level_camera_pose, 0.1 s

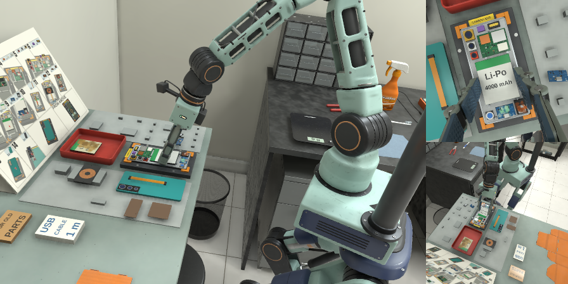R -64 579 820, -30 95 7, 13 -3 99, 57. Base. Camera 1444, 6 55 83, 99 -11 0
R484645455470595507513497599057 B500500500

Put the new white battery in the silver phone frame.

R484645455469595505513499599051
